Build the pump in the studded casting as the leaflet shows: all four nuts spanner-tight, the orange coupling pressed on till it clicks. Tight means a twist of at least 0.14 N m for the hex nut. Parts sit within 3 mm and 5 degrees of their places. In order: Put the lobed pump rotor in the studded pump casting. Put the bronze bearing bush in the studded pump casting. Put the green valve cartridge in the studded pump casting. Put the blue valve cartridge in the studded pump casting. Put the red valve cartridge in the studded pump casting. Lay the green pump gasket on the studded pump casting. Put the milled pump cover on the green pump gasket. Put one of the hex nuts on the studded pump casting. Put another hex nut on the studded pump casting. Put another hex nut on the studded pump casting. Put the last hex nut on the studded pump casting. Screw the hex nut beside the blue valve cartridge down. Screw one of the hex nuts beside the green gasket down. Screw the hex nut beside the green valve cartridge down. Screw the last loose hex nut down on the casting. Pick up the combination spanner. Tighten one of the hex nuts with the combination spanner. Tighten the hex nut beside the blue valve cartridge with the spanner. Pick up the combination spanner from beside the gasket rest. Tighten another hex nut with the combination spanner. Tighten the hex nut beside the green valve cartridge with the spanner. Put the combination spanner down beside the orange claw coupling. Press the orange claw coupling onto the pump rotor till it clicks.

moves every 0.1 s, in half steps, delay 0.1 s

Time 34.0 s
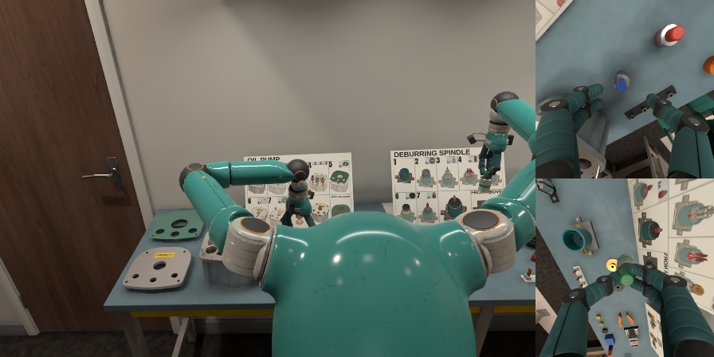C528 R674641513500600500517500598009t500487644i512513646m488514646e664596440 L515676487500600500576500435059t500539645i512462647m488462647e443611468

Rm500489495
Rt500512494
L500504500t500496500i500504500m500504500
L496524502t500492500i500507500m500507500
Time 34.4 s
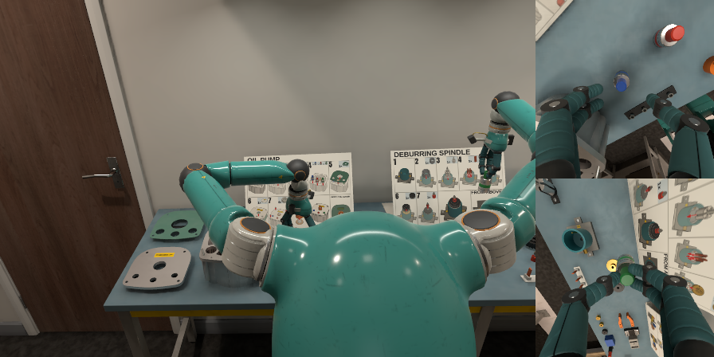C528 R674641513499600500517500598009t500487644i512513646m488514646e664596440 L515676487500600500576500435059t500539645i512462647m488462647e443611468

Rt500514494m500488496 L494548504t500492499i500506499m500506499
Rt500515493i500489495m500487495 L496558504t500498500i500503500m500503500
L498554502t500495500i500505500m500505500
L500532500502500500500
